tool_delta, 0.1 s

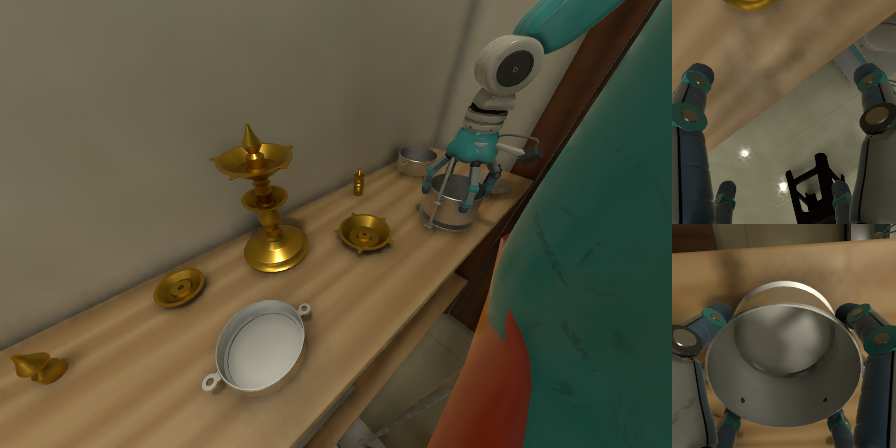R 249 255 400, 1 100 1, -99 1 12, 103, tips 0 -59 124, 58 0 124, 0 58 124, -58 0 124. L -386 156 -251, 1 100 0, 67 0 74, 126, tips 0 73 123, 73 0 123, 0 -73 123, -73 0 123. Base. Head -48 41. Camera 323, 0 66 75, 100 0 0

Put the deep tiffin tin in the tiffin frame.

R499500505500500500485t500509501i480494500m501484501r518494500 L500500500 B500500500
